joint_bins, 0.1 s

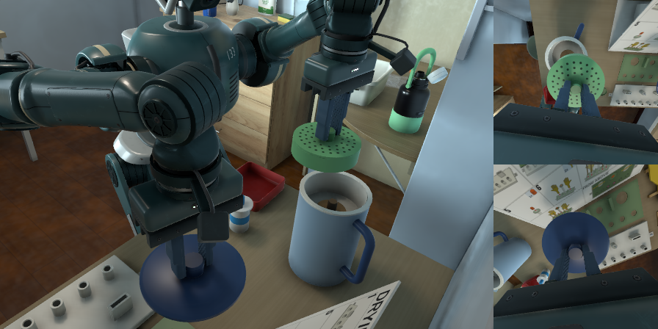R joints 121 40 -107 63 -70 104 -154, 543 -327 1022, 0 1 -100, -8 -100 -1, 26. L joints 124 -6 -98 43 121 -107 51, 497 -36 1084, 0 0 -100, 0 -100 0, 20. Torso joints 253. Base. Camera 813 -493 1387, -61 55 -58, 64 76 5

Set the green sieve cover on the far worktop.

128 128 128 128 128 128 128 0 126 123 130 132 128 132 137 0 128 128 128 128
